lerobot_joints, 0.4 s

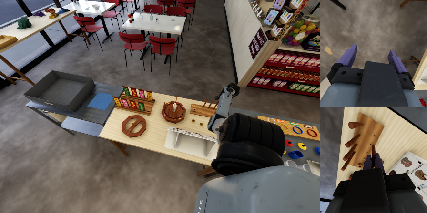R joints -2 30 96 57 20 -86 19, -33 -795 176, 0 -1 -100, -71 70 -1, 12. L joints -27 16 -20 135 -4 -95 30, 276 168 260, 18 0 -98, 0 -100 0, 94. Torso joints 668. Base. Head -66 55. Camera 189 -66 991, 23 -52 -82, -91 -41 0
{"right_j1.pos": -1.9, "right_j2.pos": 30.1, "right_j3.pos": 96.3, "right_j4.pos": 57.0, "right_j5.pos": 20.1, "right_j6.pos": -86.5, "right_j7.pos": 19.2, "right_grip.pos": 13, "left_j1.pos": -26.6, "left_j2.pos": 15.7, "left_j3.pos": -20.1, "left_j4.pos": 135.1, "left_j5.pos": -4.2, "left_j6.pos": -95.3, "left_j7.pos": 29.6, "left_grip.pos": 100, "t1.pos": 668.4, "forward.pos": 0.0, "left.pos": 0.0, "turn_left.pos": 0.0, "pan.pos": -65.9, "tilt.pos": 54.9}

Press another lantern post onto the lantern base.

{"right_j1.pos": 1.9, "right_j2.pos": 22.7, "right_j3.pos": 82.7, "right_j4.pos": 69.4, "right_j5.pos": 26.6, "right_j6.pos": -92.2, "right_j7.pos": 24.9, "right_grip.pos": 0, "left_j1.pos": -26.7, "left_j2.pos": 15.6, "left_j3.pos": -20.0, "left_j4.pos": 135.1, "left_j5.pos": -4.2, "left_j6.pos": -95.3, "left_j7.pos": 29.4, "left_grip.pos": 100, "t1.pos": 668.4, "forward.pos": 0.1, "left.pos": 0.0, "turn_left.pos": 0.0, "pan.pos": -65.8, "tilt.pos": 54.9}
